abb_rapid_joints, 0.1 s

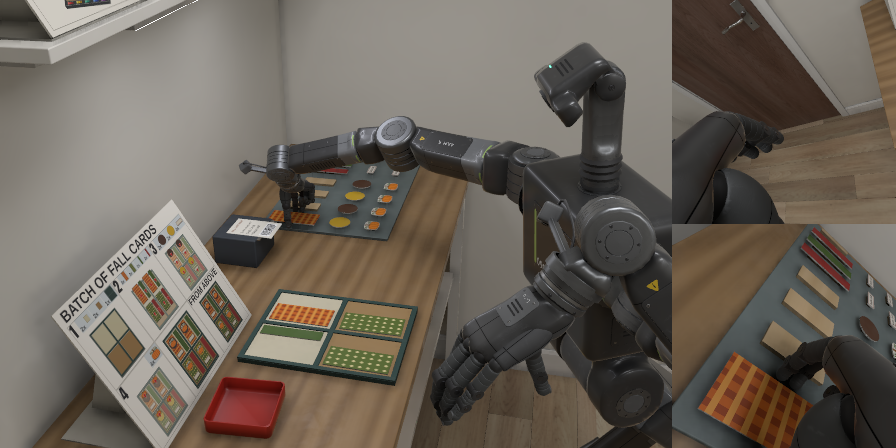R joints 94 55 -119 34 77 -77 101, 463 -724 822, 0 0 -100, -43 -90 1, 67, tips 15 6 125, 24 87 125, 6 88 125, -10 41 66, -22 39 59. L joints 120 84 -64 110 94 -104 26, 360 422 1168, 0 0 -100, -100 0 0, 96, tips 15 12 123, 21 -106 124, 4 -106 125, -13 -107 122, -28 -104 102. Torso joints 235. Base. Camera 623 1034 1725, -13 -87 -47, -99 17 -3
T_ROB_R: MoveAbsJ [94.4,55.4,-119.2,34.2,76.7,-77.0,100.7], vmax, fine, tool0;
T_ROB_R: g_MoveTo 66.8;
T_ROB_R: Set_thumb [14.8,6.0,124.5];
T_ROB_R: Set_index [23.9,87.5,125.4];
T_ROB_R: Set_middle [5.9,88.1,125.4];
T_ROB_R: Set_ring [-10.2,40.7,65.6];
T_ROB_R: Set_little [-21.6,39.4,59.5];
T_ROB_L: MoveAbsJ [120.1,83.9,-63.5,109.7,93.6,-103.7,25.9], vmax, fine, tool0;
T_ROB_L: g_MoveTo 96.0;
T_ROB_L: Set_thumb [15.1,12.0,123.1];
T_ROB_L: Set_index [21.1,-105.7,124.2];
T_ROB_L: Set_middle [4.0,-106.2,125.3];
T_ROB_L: Set_ring [-12.5,-106.9,121.6];
T_ROB_L: Set_little [-28.1,-104.4,102.2];
Set_torso [234.5];
Set_base [0.0,0.0,0.0];

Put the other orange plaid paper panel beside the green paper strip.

T_ROB_R: MoveAbsJ [94.3,55.4,-119.1,34.2,76.8,-76.9,100.7], vmax, fine, tool0;
T_ROB_R: g_MoveTo 64.9;
T_ROB_R: Set_thumb [14.8,8.6,124.5];
T_ROB_R: Set_index [23.9,84.5,125.4];
T_ROB_R: Set_middle [5.9,84.9,125.5];
T_ROB_R: Set_little [-20.9,39.5,59.1];
Set_base [-0.1,0.1,0.0];
